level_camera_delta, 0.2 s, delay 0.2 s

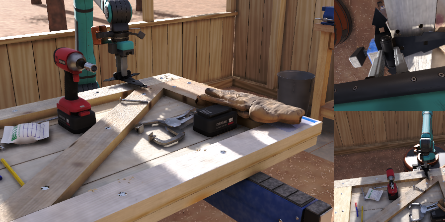R -175 373 1417, 0 100 0, 61 0 -79, 21. Camera 1292, -1 35 94, 100 2 0

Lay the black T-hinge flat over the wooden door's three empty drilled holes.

R520509517500500500479
